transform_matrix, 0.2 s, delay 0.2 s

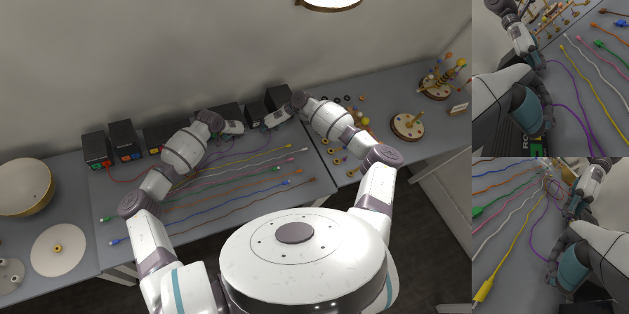R 730 -362 34, 9 3 -100, 8 100 4, 0, tips 24 49 133, 28 69 135, 9 55 85. L 728 -165 57, 10 -2 -99, -9 100 -3, 0, tips 24 -48 133, 28 -68 136, 9 -55 87. Base. Camera 52 148 1269, 42 -21 -88, -33 -94 7
right matrix: -0.992 0.083 0.094 0.730 0.086 0.996 0.029 -0.362 -0.091 0.037 -0.995 0.034; gripper: 0.000; thumb: 0.024 0.049 0.133; index: 0.028 0.069 0.135; middle: 0.009 0.055 0.085
left matrix: -0.991 -0.088 0.100 0.728 -0.091 0.996 -0.018 -0.165 -0.098 -0.027 -0.995 0.057; gripper: 0.000; thumb: 0.024 -0.048 0.133; index: 0.028 -0.068 0.136; middle: 0.009 -0.055 0.087
base: 0.000 0.000 0.000

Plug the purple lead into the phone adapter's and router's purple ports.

right matrix: -0.992 0.084 0.094 0.730 0.087 0.996 0.025 -0.362 -0.091 0.033 -0.995 0.034; thumb: 0.025 0.052 0.131; index: 0.028 0.066 0.133; middle: 0.009 0.055 0.086
left matrix: -0.990 -0.092 0.103 0.728 -0.094 0.995 -0.020 -0.165 -0.100 -0.029 -0.995 0.057; thumb: 0.025 -0.051 0.132; index: 0.028 -0.064 0.133
